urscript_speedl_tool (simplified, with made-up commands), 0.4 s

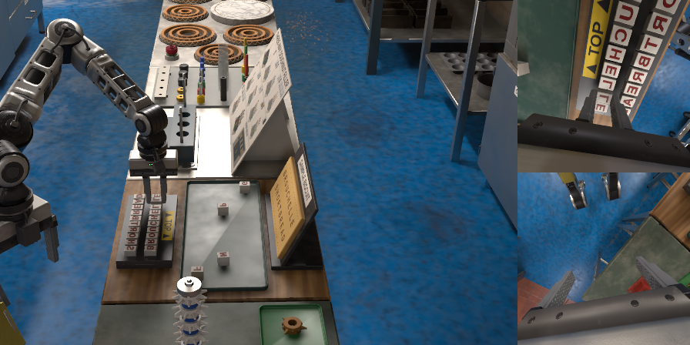R -385 790 1002, 0 100 0, 62 0 78, 110. L -233 973 1525, 1 100 0, -100 1 -6, 25. Base. Camera 1020, 1 51 86, 100 -2 0

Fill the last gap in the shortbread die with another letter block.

right: speedl(in_tool([0.000, 0.000, 0.000, 0.00, 0.00, 0.00]), a=5)
right: rq_move(0)
left: speedl(in_tool([0.000, 0.000, 0.019, 0.00, 0.00, 0.04]), a=5)
left: rq_move(255)
set_base([0.000, 0.000, 0.000])
